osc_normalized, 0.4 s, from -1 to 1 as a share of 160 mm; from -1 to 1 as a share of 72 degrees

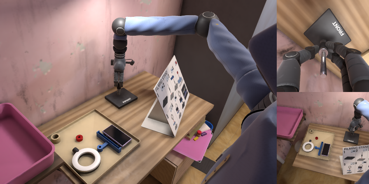R 874 -361 114, 1 -1 -100, -64 77 -1, 13, tips 0 -20 176, 15 17 178, -15 14 177. Base. Camera 120 462 851, 48 -66 -58, -77 -63 8

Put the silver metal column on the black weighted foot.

[-0.007, -0.007, -0.001, 0.002, -0.001, -0.552, 1.00, 0.000, 0.000, 0.000, 0.000, 0.000, 0.000, 0.000, 0.000, 0.000, 0.000, 0.000, 0.000]
